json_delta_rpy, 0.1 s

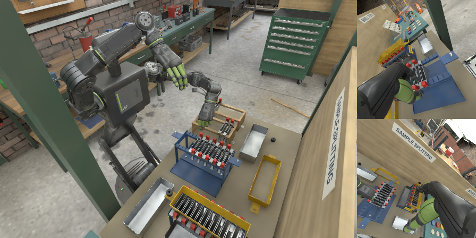R 428 8 624, 0 0 -100, 100 0 0, 96, tips 15 -12 123, 21 106 124, 4 106 125, -13 107 122, -28 104 102. L 456 191 250, 0 0 -100, -25 97 0, 15, tips 15 -26 125, 15 -68 125, 7 -44 68, -10 -42 60, -22 -40 55. Base. Camera 892 -489 1024, -50 55 -67, 77 64 -5

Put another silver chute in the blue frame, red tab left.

{"left": {"position": {"x": -3.0, "y": 15.7, "z": 0.0}, "rotation": {"roll": 0.0, "pitch": 0.1, "yaw": 5.9}, "grip": 0.15, "ring": {"ring_x": 0.0, "ring_y": -2.1, "ring_z": 0.0}}}
